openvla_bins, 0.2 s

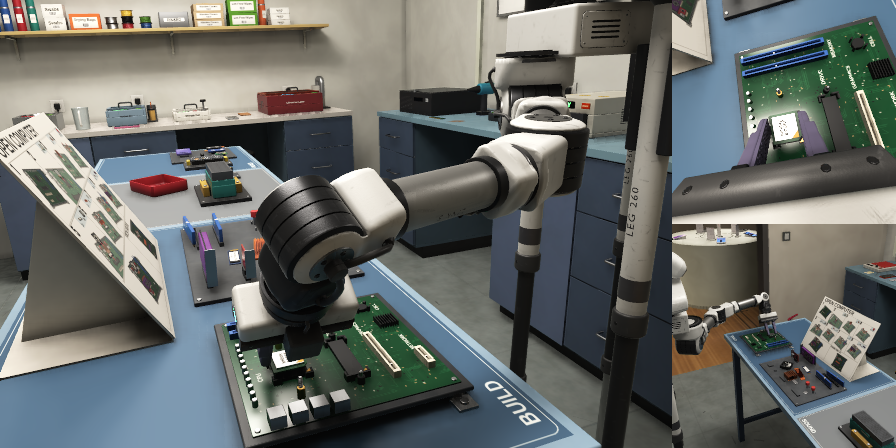R -55 138 564, -15 60 79, 94 -14 29, 37. Base. Camera 335, -5 -95 -30

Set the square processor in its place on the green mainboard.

129 129 127 131 127 129 72 128 128 128
